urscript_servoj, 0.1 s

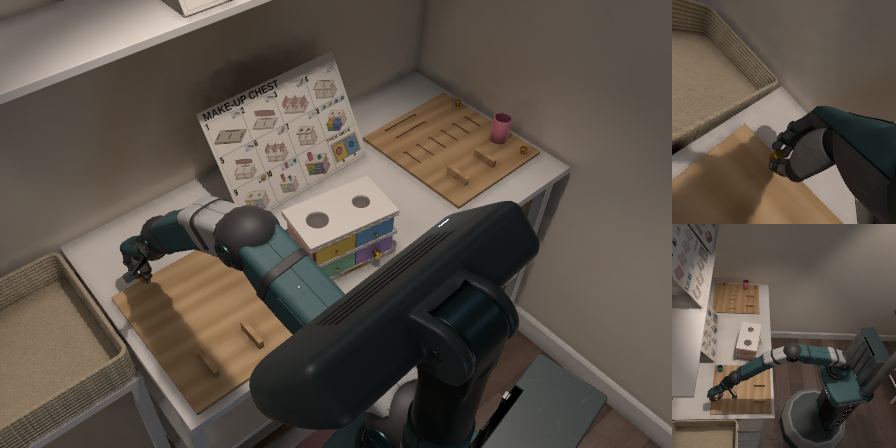R joints 3 62 70 11 1, 779 -21 843, 0 1 -100, 100 -6 0, 11, tips 15 34 124, 24 60 126, 6 60 125. Torso joints 653. Base. Camera -147 391 1980, 45 -52 -73, -75 -66 0
servoj([0.0510, 1.0852, 1.2234, 0.1851, 0.0089])
rq_move(225)
set_thumb([0.015, 0.034, 0.124])
set_index([0.024, 0.060, 0.126])
set_middle([0.006, 0.060, 0.125])
set_torso([0.653])
set_base([0.000, 0.000, 0.0000])

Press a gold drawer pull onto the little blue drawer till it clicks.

servoj([0.0782, 0.9848, 1.3343, 0.1577, 0.0653])
rq_move(255)
set_thumb([0.016, 0.048, 0.119])
set_index([0.023, 0.052, 0.123])
set_middle([0.006, 0.053, 0.122])
set_base([0.000, 0.000, 0.0005])
